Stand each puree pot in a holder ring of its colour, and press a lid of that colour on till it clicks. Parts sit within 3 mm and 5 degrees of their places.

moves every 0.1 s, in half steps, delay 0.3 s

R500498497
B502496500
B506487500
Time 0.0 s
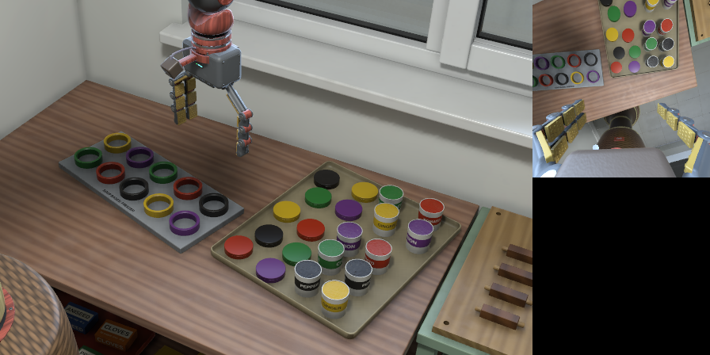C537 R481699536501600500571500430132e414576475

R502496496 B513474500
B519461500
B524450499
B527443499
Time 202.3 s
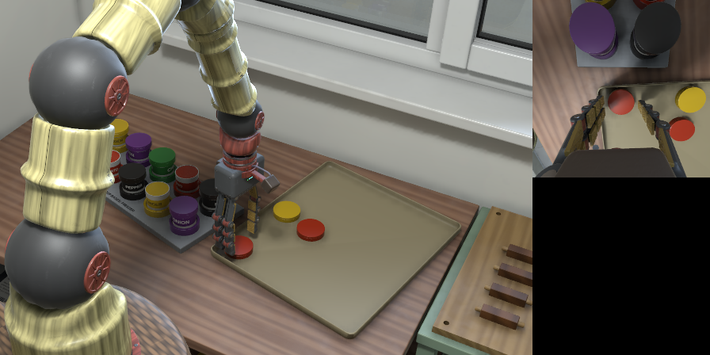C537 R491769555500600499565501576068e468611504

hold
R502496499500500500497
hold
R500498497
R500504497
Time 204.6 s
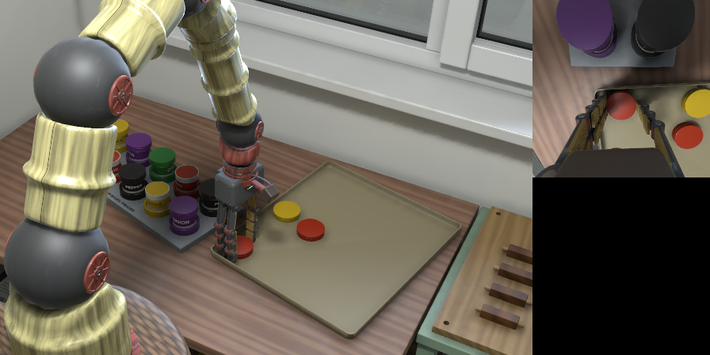C537 R492775554500600499565501576058e470615506

R500492497
R500476497
R497454500
R492428509
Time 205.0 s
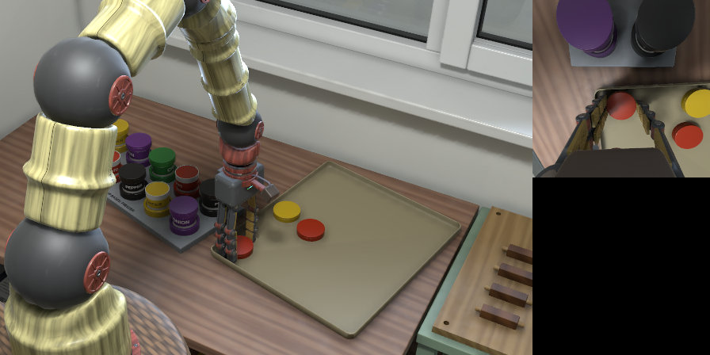C537 R492775554500600499565501576057e470615506

R482414522
R465418549
R448434573
R436454590
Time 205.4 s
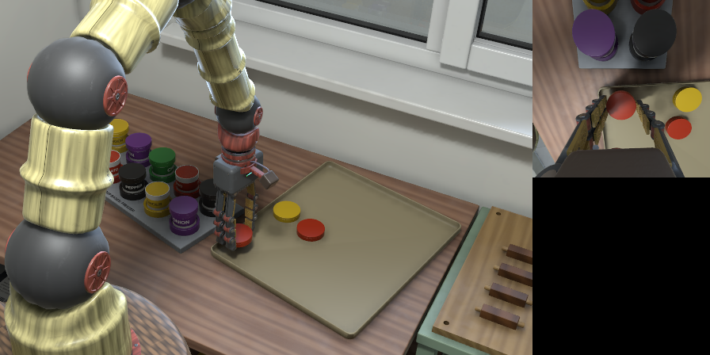C537 R491765556500600499565500576057e468610503

R433468595
R430478595
R431482593
R437492584
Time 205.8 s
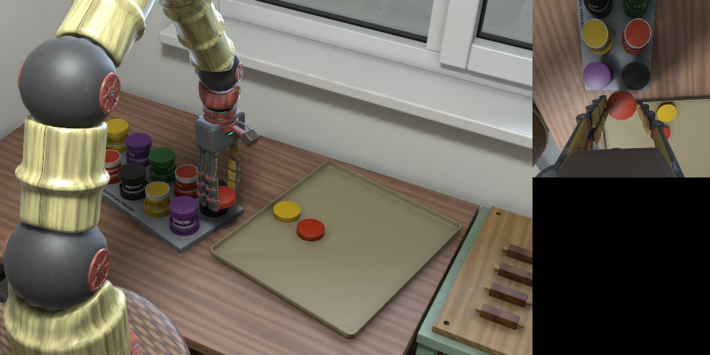C537 R480753571500600498565501576057e460605504

R446500574
R458510557
R470516539503500500500
R483520521
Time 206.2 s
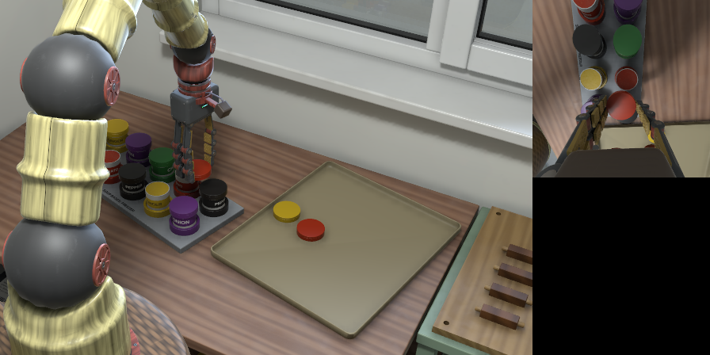C537 R467751589500600498565501576057e453610513

R493516508
R499510498
R500504497
hold
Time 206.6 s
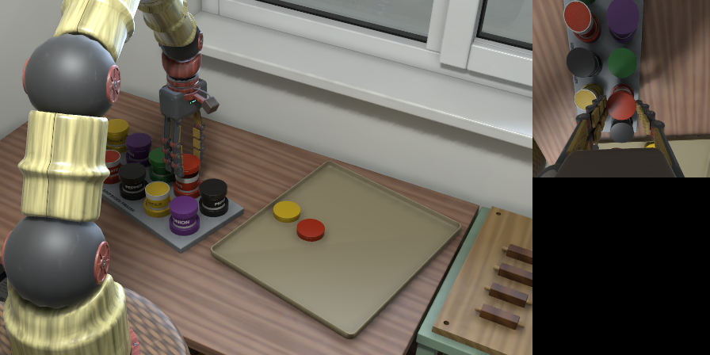C537 R462754597500600499565501576057e450616519

hold
hold
R500500497
R500506497
R500508497
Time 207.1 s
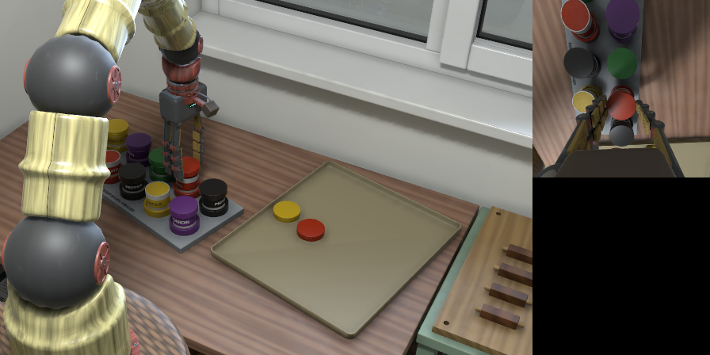C537 R462756597500600499565500576057e450617520

R500506497
R500504497500500500500
R499504496
hold
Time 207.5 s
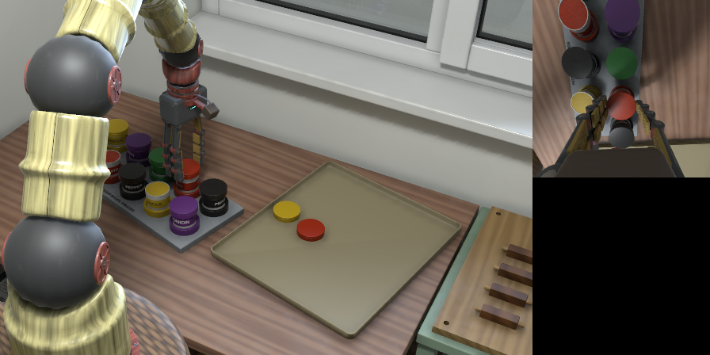C537 R462758598500600499565501576057e450618520

hold
hold
R500504497
R499512496
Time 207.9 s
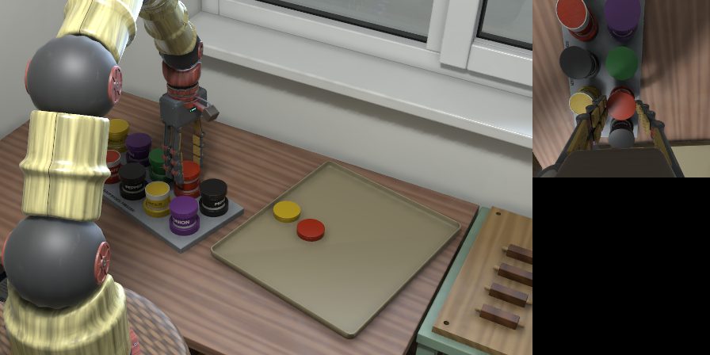C537 R462759598500600499565501576057e450619521

R499522493
R498532488
R497542487
R497550484
hold
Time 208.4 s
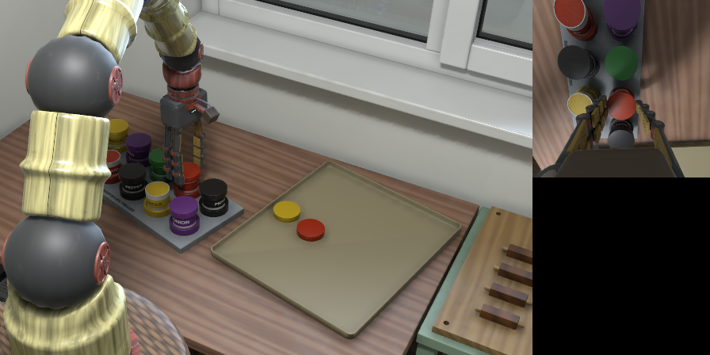C537 R462760598500600499565500576057e450620521

R496550485496500501500
hold
hold
R497524490
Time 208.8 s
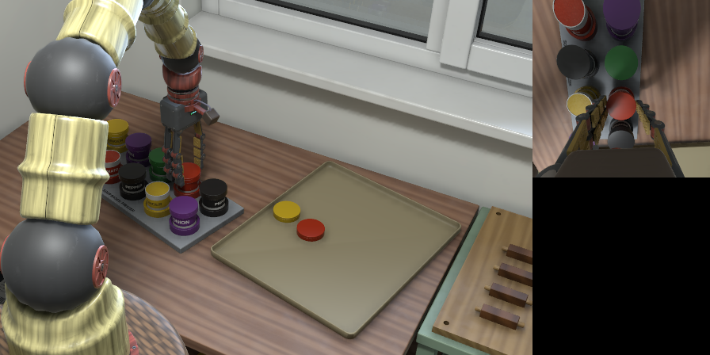C537 R462760598500600501565499576057e450621522

R498504494
R498498494
hold
hold
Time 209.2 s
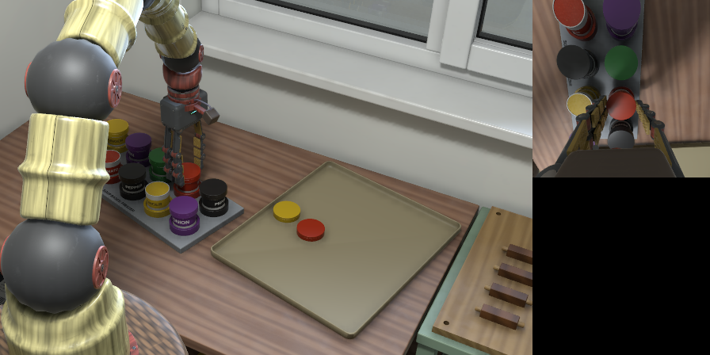C537 R462760598500600500565500576057e450621522

R499492493
hold
hold
hold
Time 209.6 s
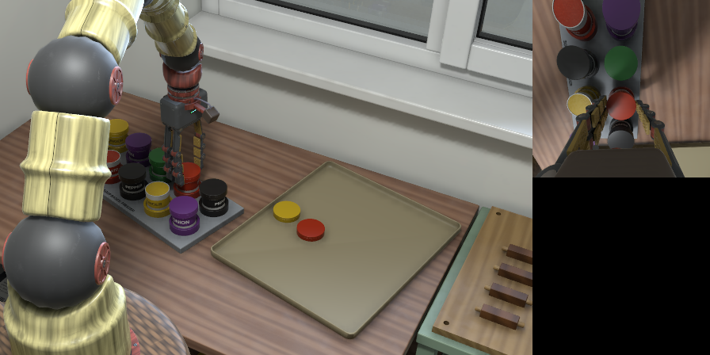C537 R462760598500600499565501576057e450620521

hold
R499496496500500500500
hold
hold
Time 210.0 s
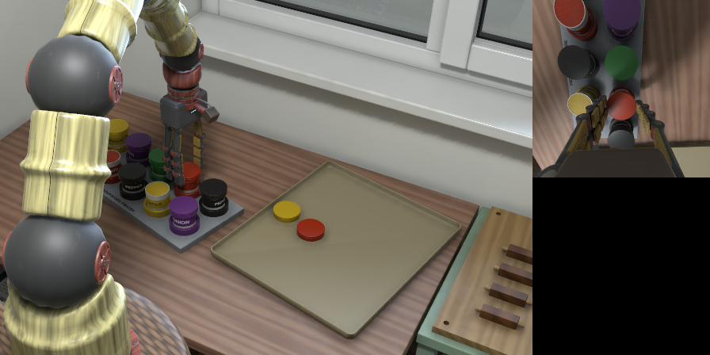C537 R462760598500600499565501576057e450620521

R500496497498500501511
hold
R499496496500500500500
hold
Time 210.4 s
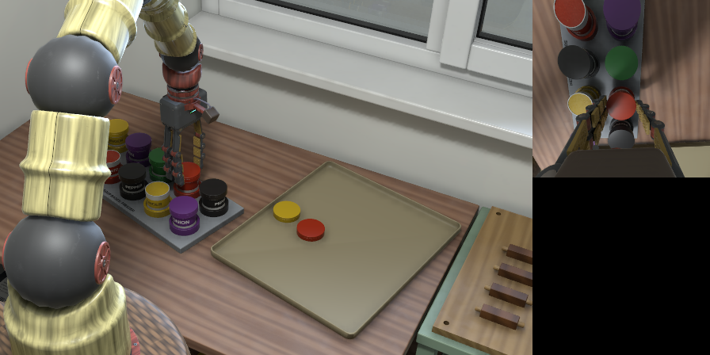C537 R462760598500600499565500576057e450620521

hold
hold
R502496499
R502488499
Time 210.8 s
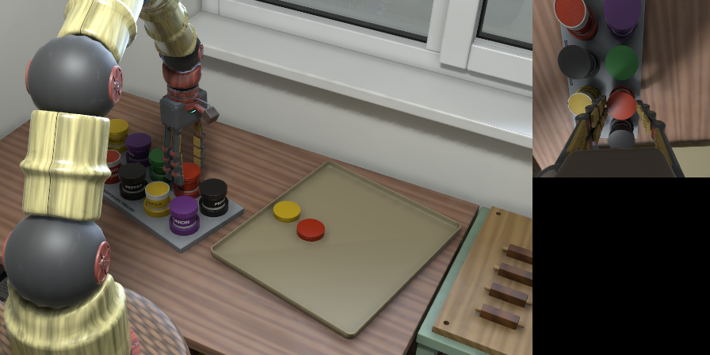C537 R462760597500600499565500576061e450620521

R500474497
R517460492
R543454486
R573460480
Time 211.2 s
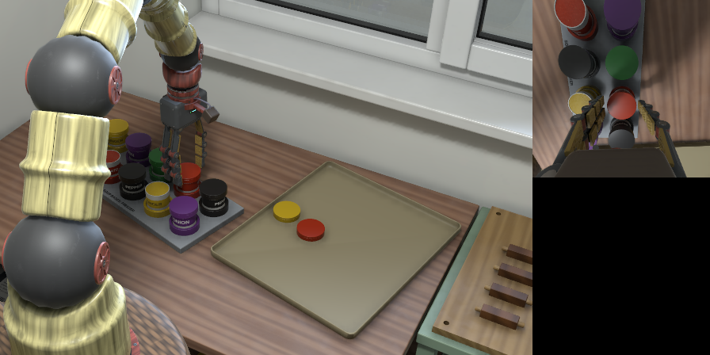C537 R462760597500600499565501576068e450619521

R594478473
R606496472
R606504472
R604510473500500500500
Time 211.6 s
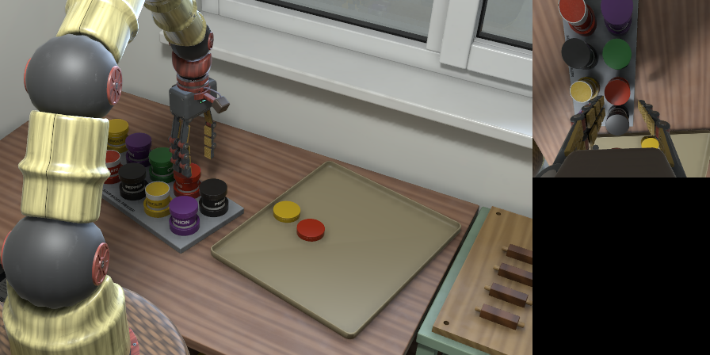C537 R469752595500600499565500576068e454615517

R603512471
R600520471
R598530472502500499500
R585542475
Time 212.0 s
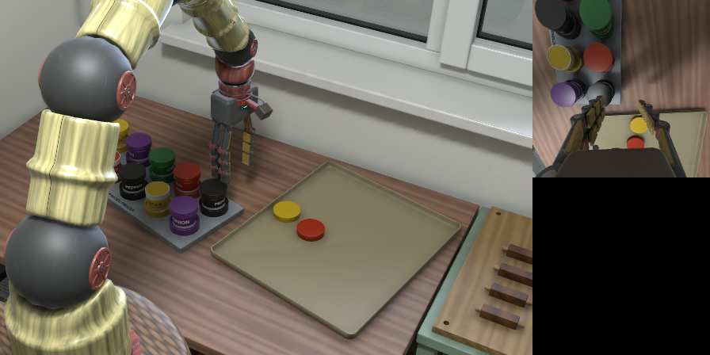C537 R490753590500600499565501576068e465615515

R569550481
R543550486
R522544490
R508530494
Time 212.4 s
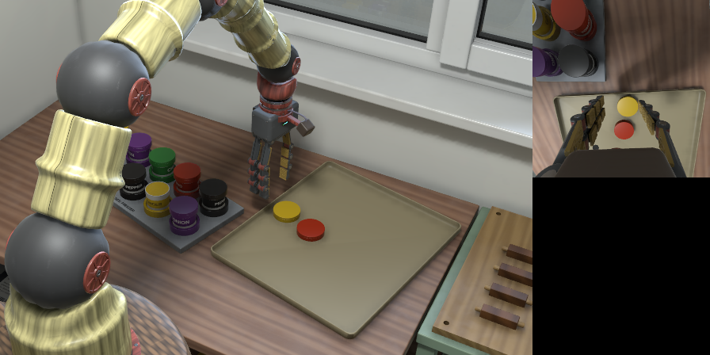C537 R510759585499600500565501576068e476621514

R502516496
R500506497
hold
hold
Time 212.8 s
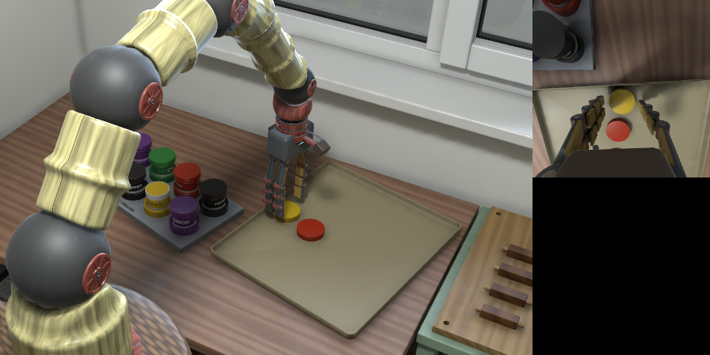C537 R516769583500600499564501576068e480627516

hold
R499502498
R499510498
R500516497
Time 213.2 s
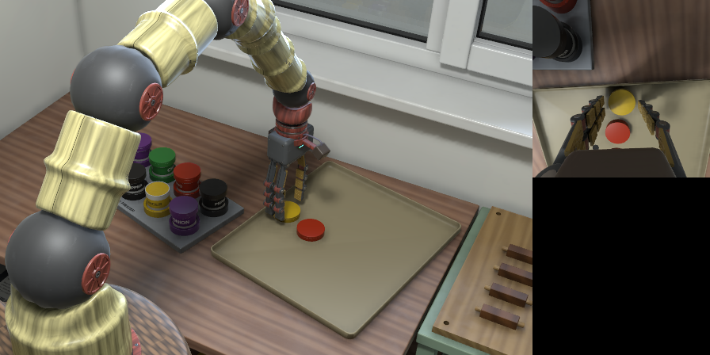C537 R516770583500600500565500576068e481628516

R500516497
R500510497
R500506497
R500502497
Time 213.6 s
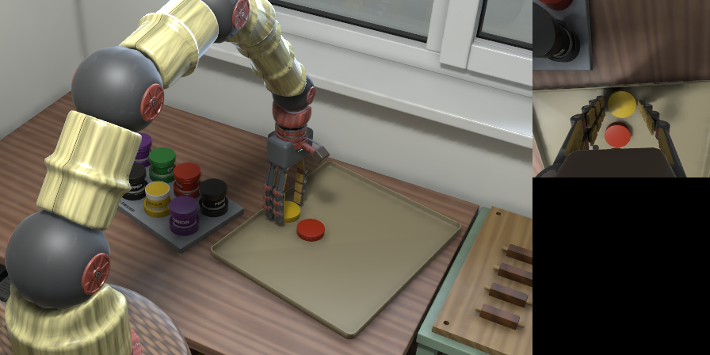C537 R516773583500600499565501576068e481630517

hold
hold
hold
R499496496500500500480
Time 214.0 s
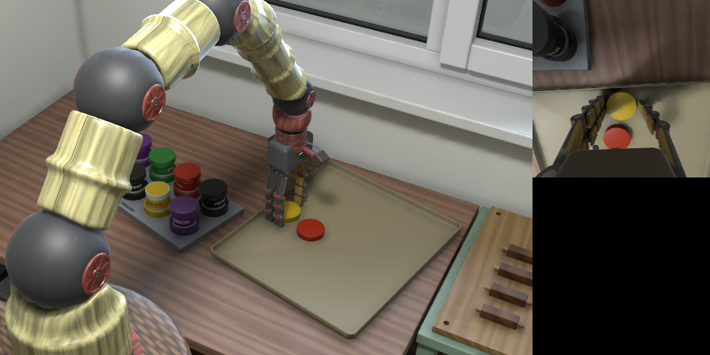C537 R516775583500600500565500576068e481631517

hold
hold
R499496498
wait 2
R500496497
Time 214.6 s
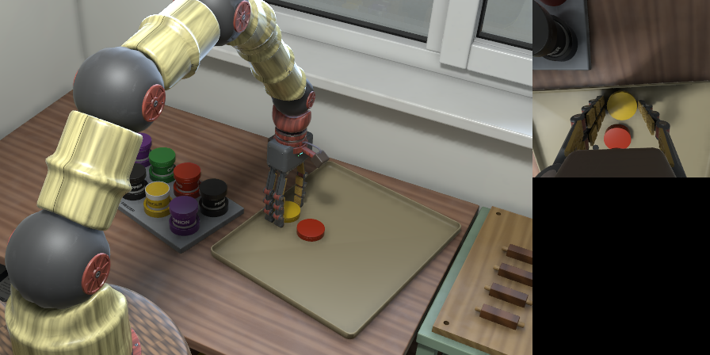C537 R516775583500600499565500576068e481631517

hold
hold
hold
hold
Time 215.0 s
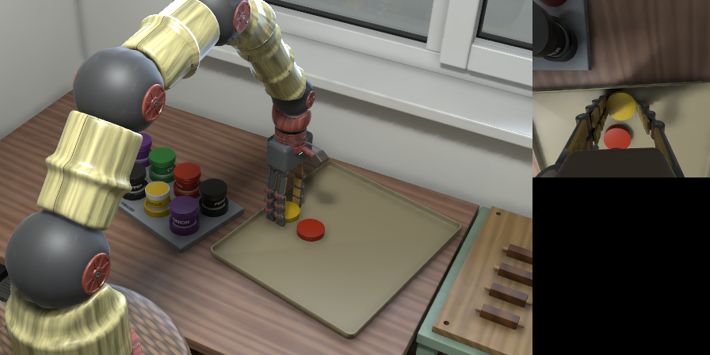C537 R516775583500600499565500576057e481631517

hold
R500486497
R497470497
R489448499500502500500
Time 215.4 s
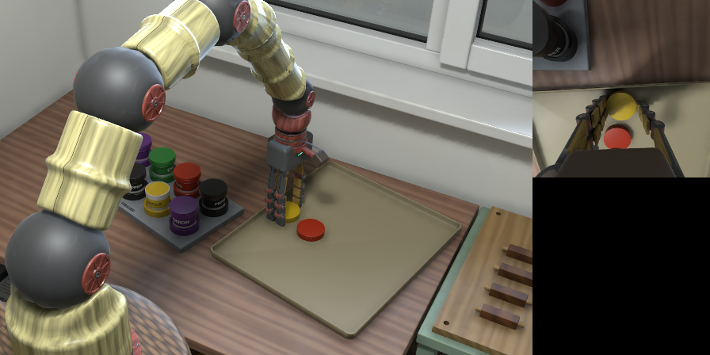C537 R516775583500600499565500576057e481631517

R475428497500506500500
R453420496500512500500
R432422495500520500500
R414436495498528501500
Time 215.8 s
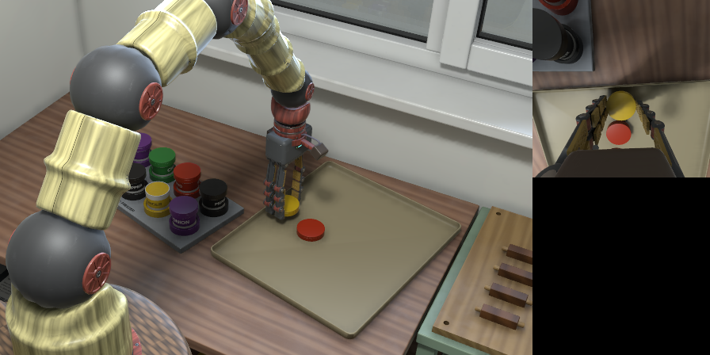C537 R515768583500600500565500576057e480628516

R402450496498534501500
R397466496498536501500
R394476495500536500500
R393484494500536500500
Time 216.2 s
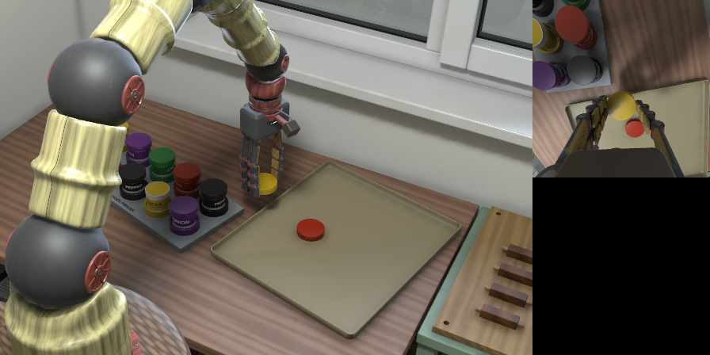C537 R503756583500600500574500567057e471616512

R393488494501538502500
R394492493500538503500
R395494494500536503500
R398498494500534500500
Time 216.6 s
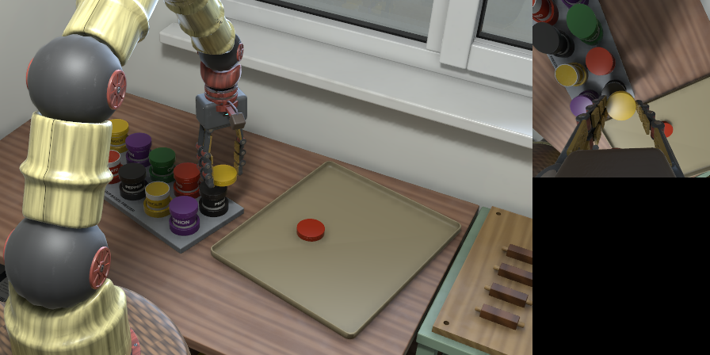C537 R479751583501600500590499544057e460609510

R407504495500532500500
R424510494500526500500
R443516497501518502500
R463518496501510502500
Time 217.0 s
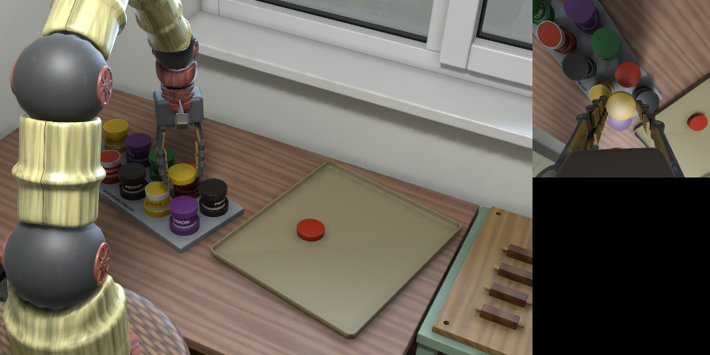C537 R458750582501600500598499520057e449607509

R481518495
R493514498
R499508498
hold
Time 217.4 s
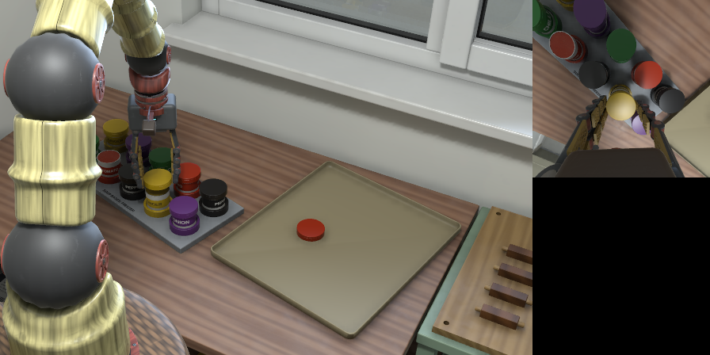C537 R448754582500600500600500509057e443608511

hold
R499496496
hold
hold
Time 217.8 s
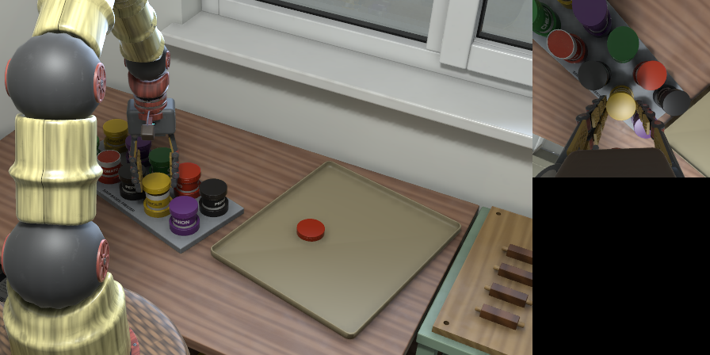C537 R447756582500600500600500509057e442609512

R502502499501500502500
R503506500
R502510499
R500508500
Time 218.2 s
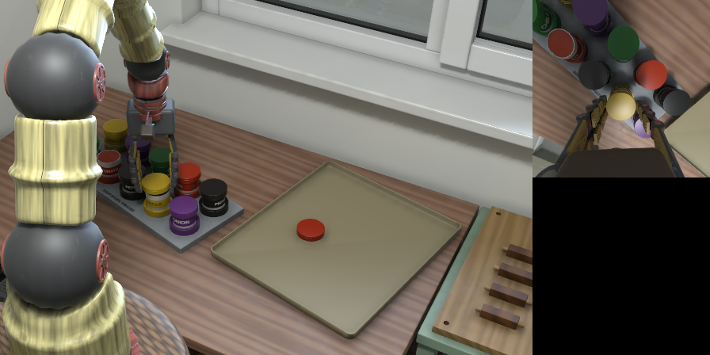C537 R447756582500600500600500509057e442609512

R500508497
R500506497
R500504497501500502500
R500500497
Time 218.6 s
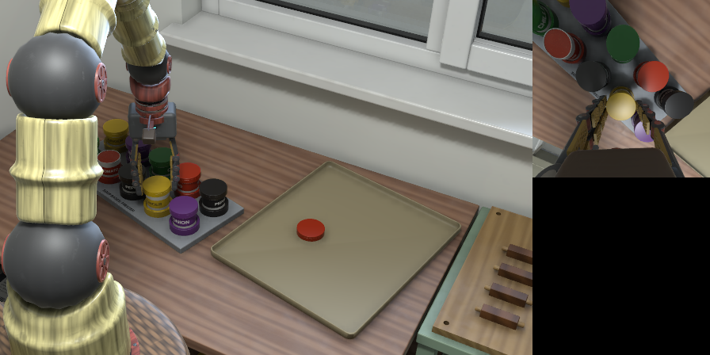C537 R447759583499600500600501509057e443611513

hold
hold
hold
R500502497
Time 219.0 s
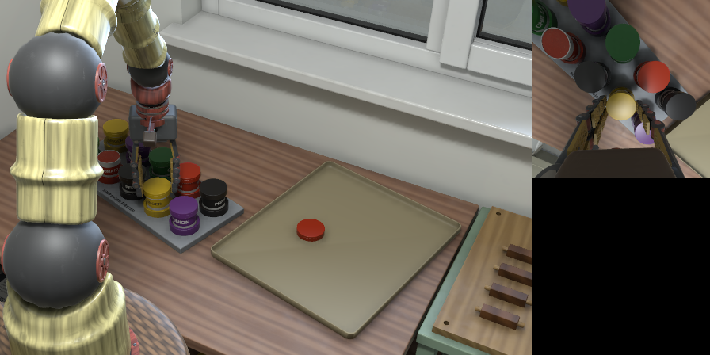C537 R448760583499600500600501509057e443612513

R499510496
R499522493
R500534490
R498544488
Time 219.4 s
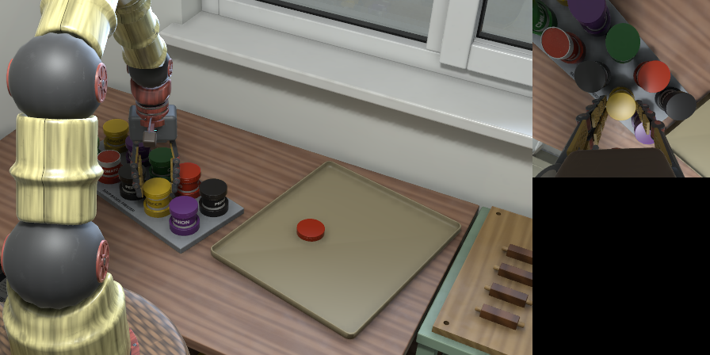C537 R448760583499600500600501509057e443612513

R499552486
R497552487
hold
hold
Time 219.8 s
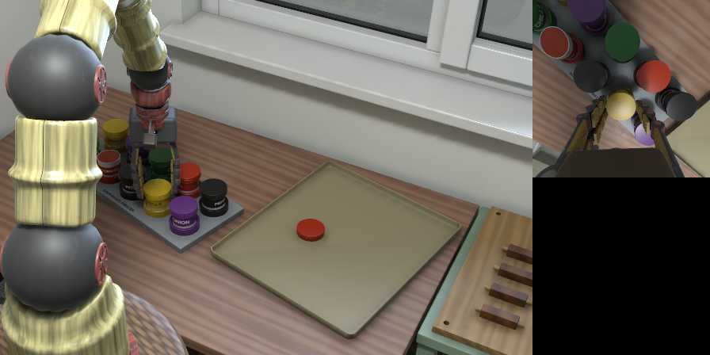C537 R448761583499600502600501509057e443613514

R498526491
R499504496
R499498498
hold
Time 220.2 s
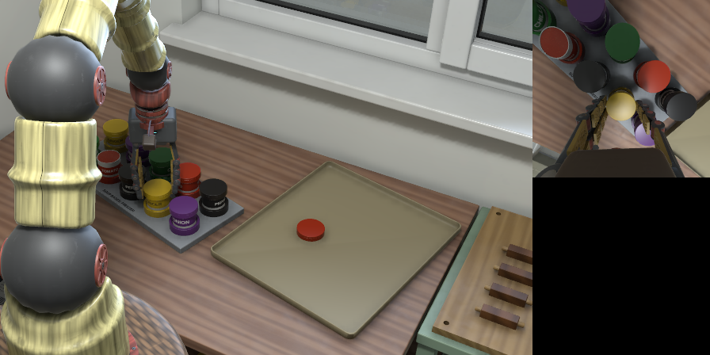C537 R448761583499600502600500509057e443613515

hold
R499494493
R501494494500500500500
hold
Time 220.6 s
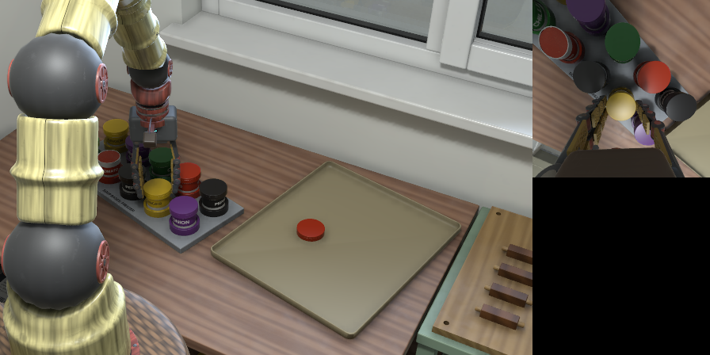C537 R448761583499600500600501509057e443612514

hold
R499494496500500500511
hold
hold
